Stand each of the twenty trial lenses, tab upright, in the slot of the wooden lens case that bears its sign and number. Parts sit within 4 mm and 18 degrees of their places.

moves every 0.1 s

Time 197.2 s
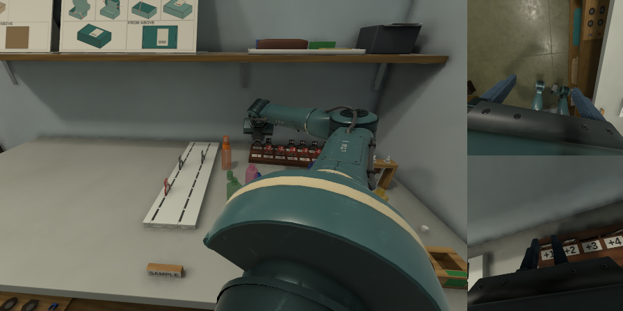C529 R526589447510574566599500485028e562540348 L372542236499600500539500592110e411501173 E433529

hold
hold
hold
hold
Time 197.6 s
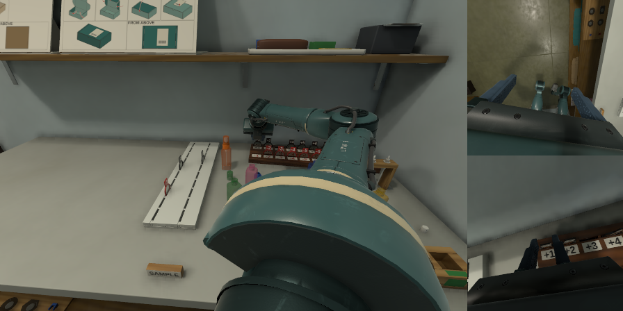C529 R526589447510574566599500485028e562540348 L372542236499600500539500592110e411501173 E433529

hold
hold
hold
hold
hold
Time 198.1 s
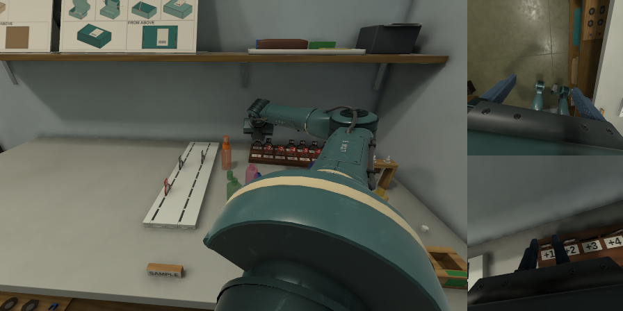C529 R526589447510574566599500485028e562540348 L372542236499600500539500592110e411501173 E433529

R500489500500500500504
R499478499500499500500
R494475497500495500500
R489478494500491500500
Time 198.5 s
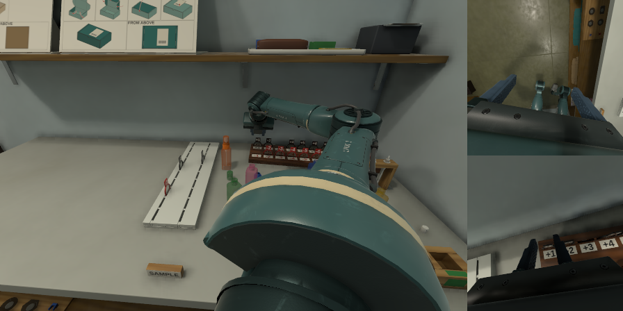C529 R526583447509574566599500486032e563540347 L372542236499600500539500592110e411501173 E433529

R483483491500487500500
R477486488501484500500
R473490486501482500500
R470492484500481500500
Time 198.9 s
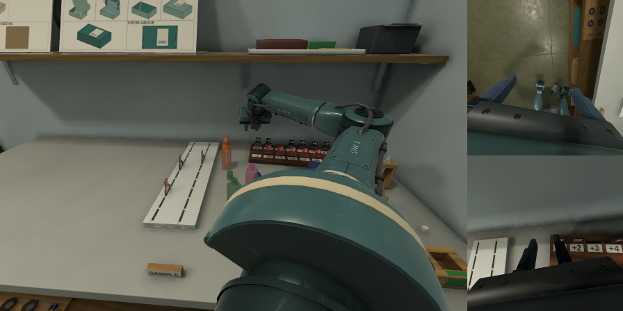C529 R516576442494574567600500509032e566539345 L372542236499600500539500592110e411501173 E433529

R467494482500481500500e504502497
R466495481500481500500e502504499
R464496481500480500500
R463496480500480500500
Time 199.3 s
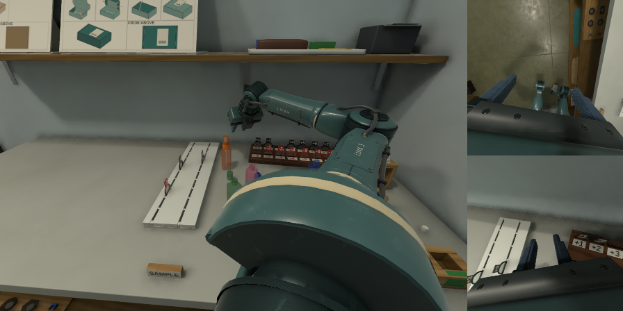C529 R502574434476574562593499537032e567540344 L372542236499600500539500592110e411501173 E433529

R463496479500480500500
R463496479500480500500
R463496479500480501500
R463497479500480501500
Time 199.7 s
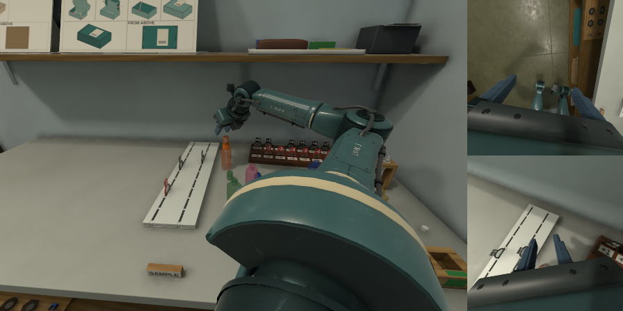C529 R486572425459574553578500562032e565541346 L372543236499600500539500592110e411501173 E433529

R464498479500480500500
R466499480500481500500
R467501480500481500500
R468503481500480500500
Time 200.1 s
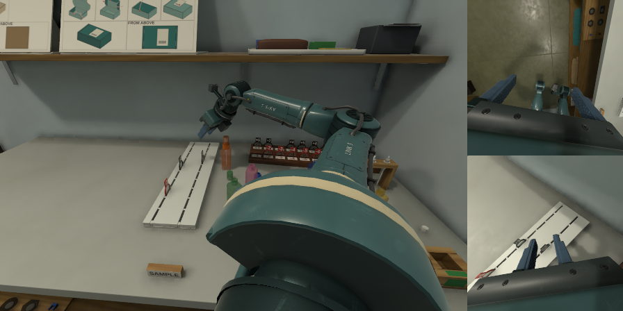C529 R474572417447574541561500579032e561541348 L372543236499600500539500592110e411501173 E433529

R470506482500480500500
R472509483500480500500
R475511485500481500500
R477513486500481500500
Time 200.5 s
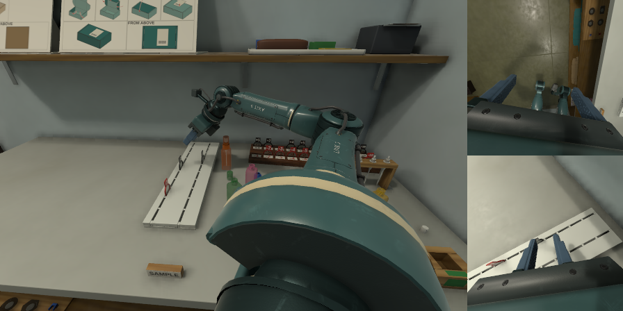C529 R460575408437574522532500595032e555543352 L372543236499600500539500592110e411501173 E433529

R480515488500483500500
R483516490500485500500
R486515493500488500500
R490514495500491500500
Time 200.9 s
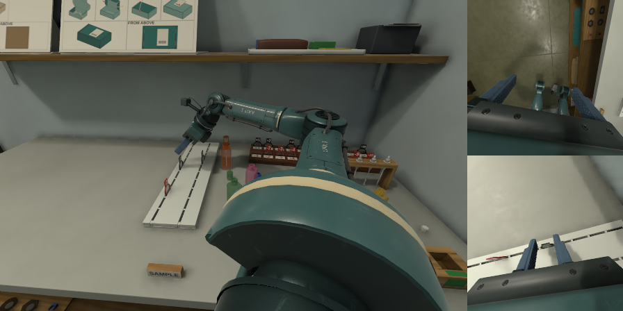C529 R453581404434574508512500599032e549544355 L372543236499600500539500592110e411501173 E433529

R495510497
R498506499
hold
hold
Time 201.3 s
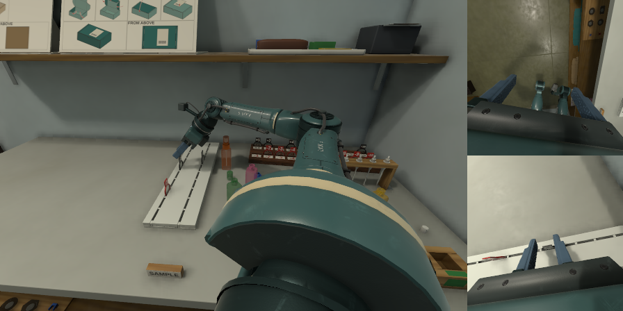C529 R451585403433574504507500600032e548544355 L372543236499600500539500592110e411501173 E433529

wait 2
R501506501
R501513501500500500495
R501514501
R500511500
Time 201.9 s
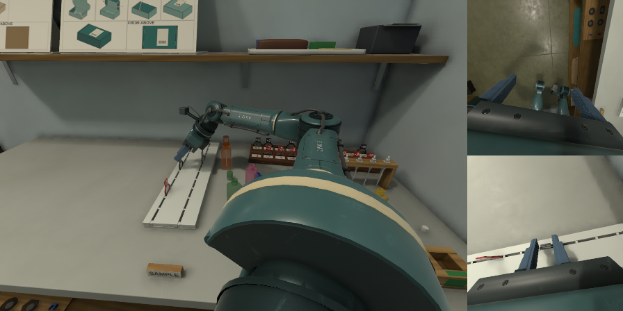C529 R451589404433574504507500600027e548544355 L372543236499600500539500592110e411501173 E433529

hold
hold
hold
R500500500500500500489
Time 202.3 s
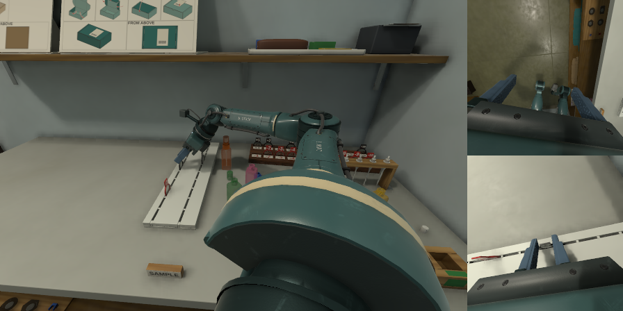C529 R451590404433574504507500600027e548544355 L372543236499600500539500592110e411501173 E433529

hold
R500500500
hold
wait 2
R500496500
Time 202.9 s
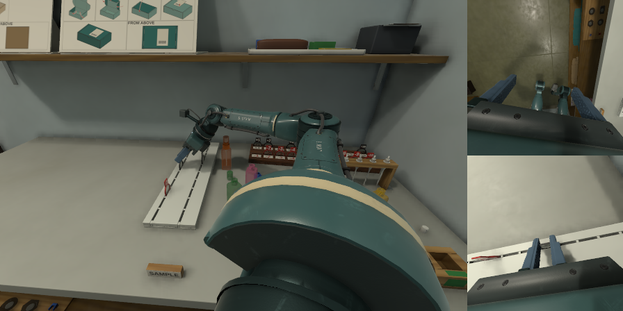C529 R451590404433574504507500600019e548544355 L372543236499600500539500592110e411501173 E433529

R500491500
R500485500
R501481500
R504479503500504500500
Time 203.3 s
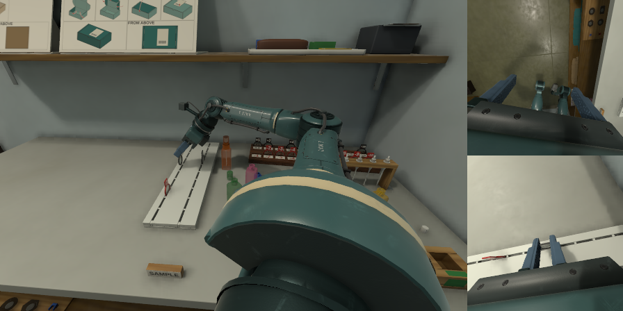C529 R451583404433574505507500600019e548544355 L372543236499600500539500592110e411501173 E433529

R508480506500509500500
R512482509500513500500
R515484510500515500500
R519487513500517500500e513500495
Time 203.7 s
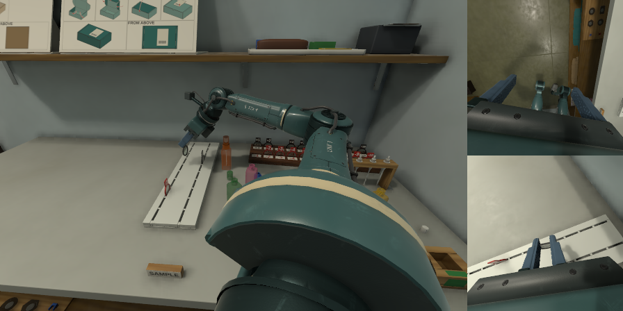C529 R457576408436574518526500597019e552543353 L372543236499600500539500592110e411501173 E433529

R523489515500519500500e514501494
R526491517500520500500
R530492519500520500500
R533495519500520500500
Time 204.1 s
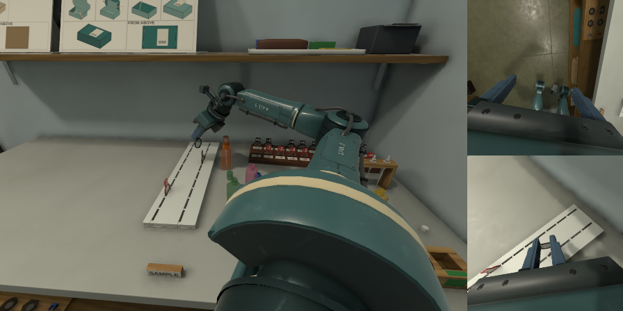C529 R469572415443574536553500585019e558543350 L372542236499600500539500592110e411501173 E433529

R536497520500520500500
R539499520500519500500
R542501519499519500500
R546502519500520500500e515498489
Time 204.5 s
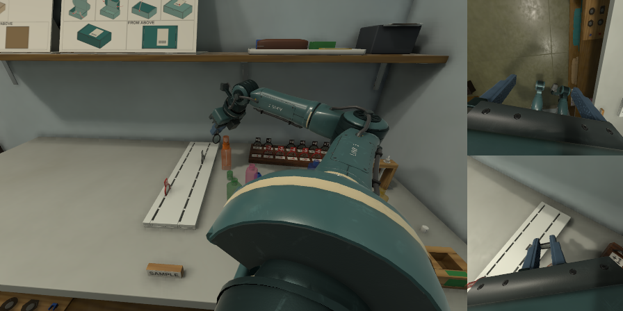C529 R485571424455574550574500567019e564541346 L372542236499600500539500592110e411501173 E433529

R548503518500520500500e516498487
R551504516500520500500e516499487
R553503514500519500500
R555503512500519500500
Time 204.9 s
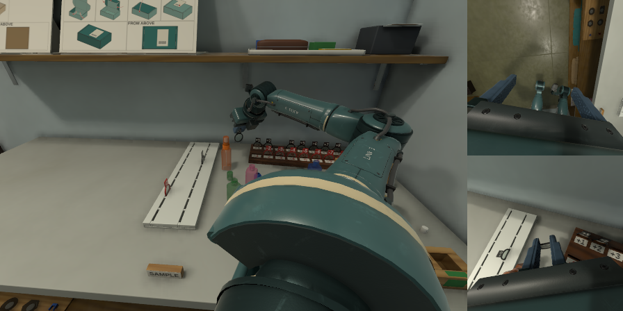C529 R507573430471574561590500543019e571541341 L372543236499600500539500592110e411501173 E433529

R555504510499519500500
R554503509499519500500
R553503509500518499500e510499489
R550504509500517499500
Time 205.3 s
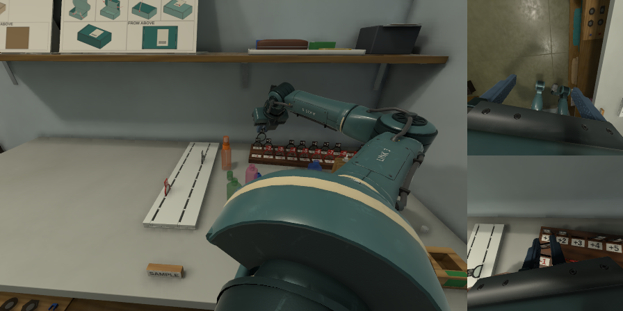C529 R530574435489574566598500517019e576539335 L372543236499600500539500592110e411501173 E433529

R545504509500516500500
R540505509500515500500
R534507509500514500500
R525511511500512500500
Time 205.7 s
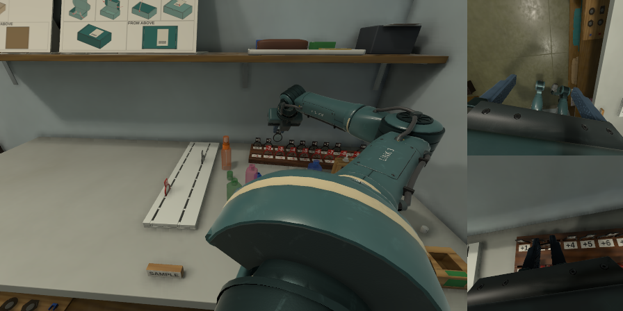C529 R546576439503574567600500496019e578538334 L372543236499600500539500592110e411501173 E433529

R516513512500510500500
R508515512500508500500
R503515510500507499500
R500511506
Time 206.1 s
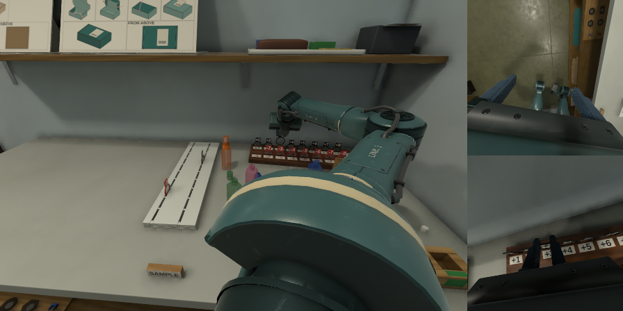C529 R549582443510574566599500486019e574538337 L372543236499600500539500592110e411501173 E433529

R499506502
hold
hold
hold
R500501500
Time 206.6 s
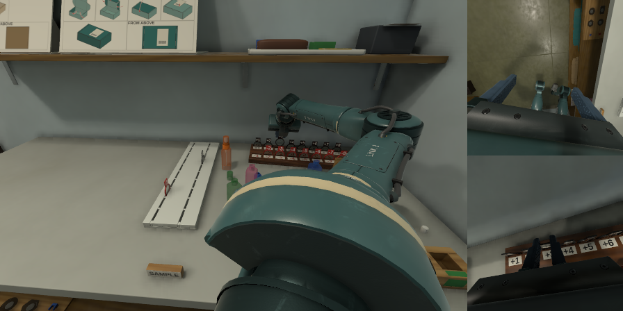C529 R549583443511574566599499485019e574538338 L372543236499600500539500592110e411501173 E433529

R500503500
R500505501
R500505500
R500505500
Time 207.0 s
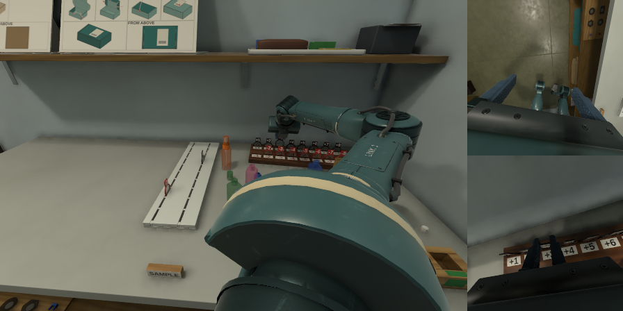C529 R549585444511574566599500485019e574539338 L372543236499600500539500592110e411501173 E433529

R500505500
R500506500
R500506500
R500505500e500506501
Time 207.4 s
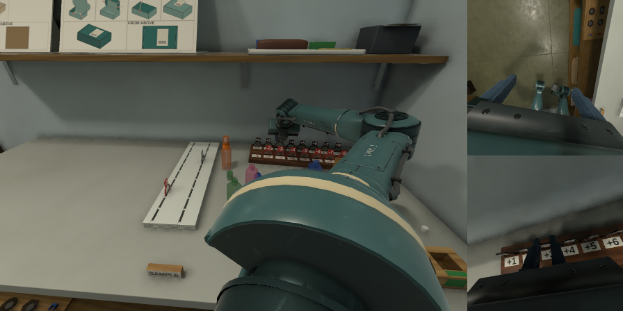C529 R549588444511574566599499485019e573539338 L372543236499600500539500592110e411501173 E433529

R499505500e500504500
R499504500
R500502500
hold
hold
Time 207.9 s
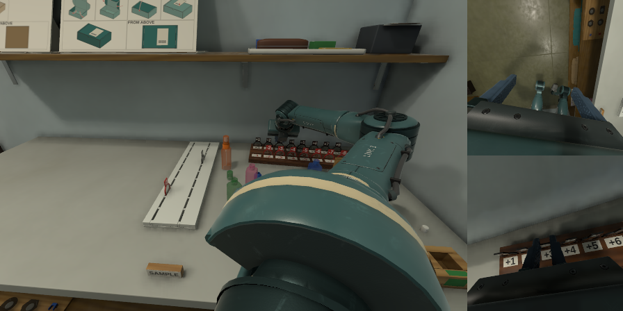C529 R549589444511574566599500485019e573539339 L372542236499600500539500592110e411501173 E433529

hold
R500500500500500500510
R500500500500500500509
hold
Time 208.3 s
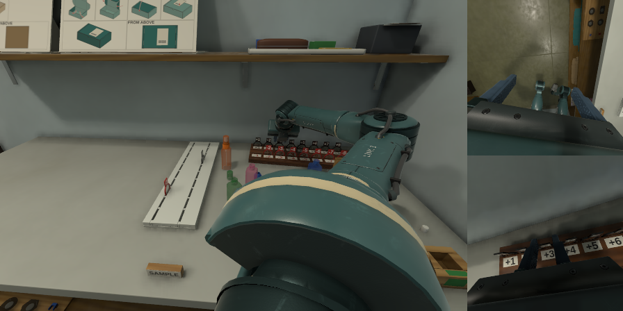C529 R549589444511574566599500485028e573539339 L372542236499600500539500592110e411501173 E433529

hold
hold
hold
hold
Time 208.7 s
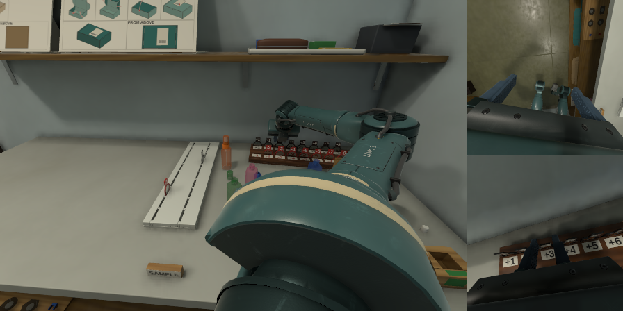C529 R549589444511574566599500485028e573539339 L372542236499600500539500592110e411501173 E433529

hold
hold
hold
hold
hold
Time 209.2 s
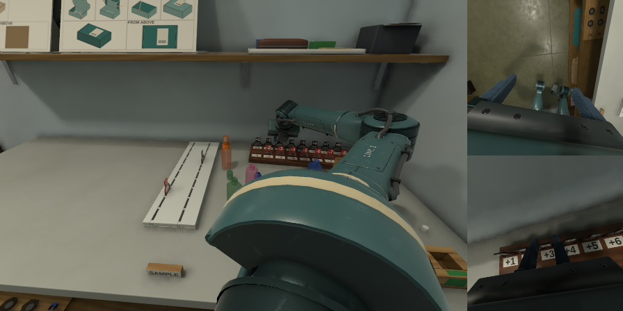C529 R549589444511574566599500485028e573539339 L372542236499600500539500592110e411501173 E433529

hold
R500489500500500500504
R499478499500499500500
R494474493500495501500
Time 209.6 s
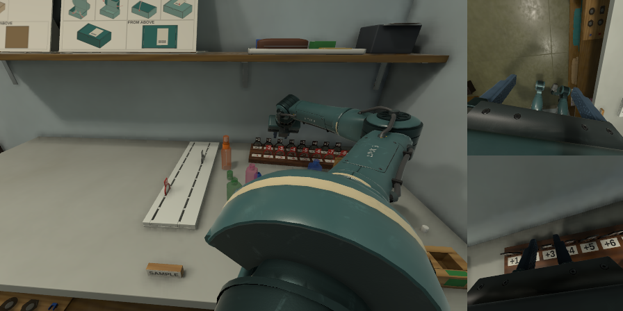C529 R548583443510574566599500486032e574539338 L372542236499600500539500592110e411501173 E433529

R487476487500491501500
R479478481501487500500
R473480476501484500500e513500485
R469484471500482501500e514502483
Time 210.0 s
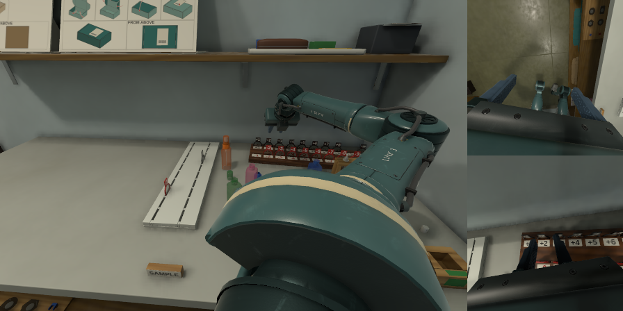C529 R539574434496574567600500506032e579537333 L372542236499600500539500592110e411501173 E433529

R465487468500480501500e512503485
R461489465501480500500e511501485
R458490464501480500500e508502489
R457492463500480501500e506502491
